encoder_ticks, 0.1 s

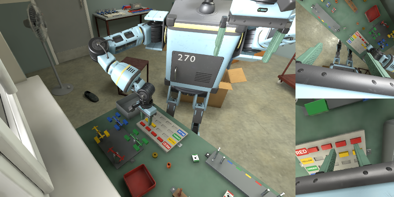R joints 99 45 -121 121 67 -63 114, 339 -204 839, 0 0 -100, -52 -86 0, 47. L joints 134 16 -82 66 -67 116 -122, 474 98 1338, -1 0 -100, 0 -100 0, 110. Torso joints 493. Base. Camera 921 -23 1509, -74 -22 -64, -29 96 1
3170,2555,670,3422,2815,1333,3343,47,3571,2228,1117,2805,1281,3363,661,110,493,0,0,2048

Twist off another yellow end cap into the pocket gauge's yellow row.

3228,2606,665,3392,2893,1335,3231,47,3568,2228,1116,2805,1281,3362,660,110,493,0,0,2048
